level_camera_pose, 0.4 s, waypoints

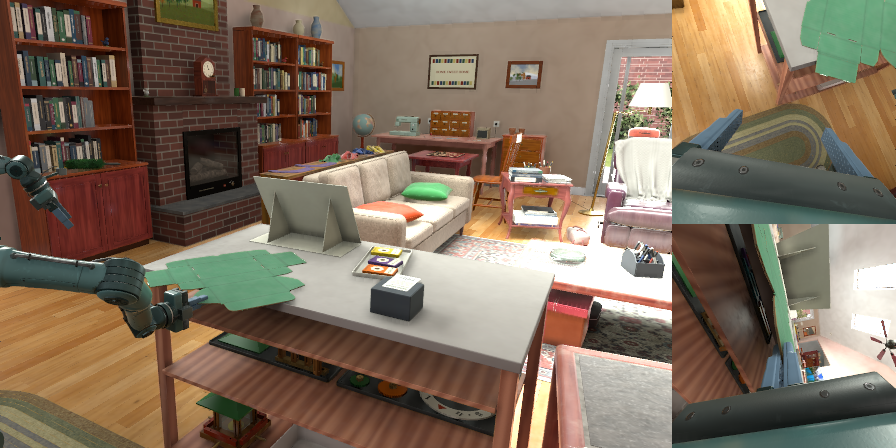R -381 604 1376, 56 4 83, 1 -100 4, 2. L -858 419 1573, 45 85 26, 50 0 -87, 110. Base. Camera 608, 0 26 97, 100 -2 0
R405651594556504583501400504002 L286605643545585526550500413110 B500500500

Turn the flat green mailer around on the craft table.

R411651595541505591501400505000
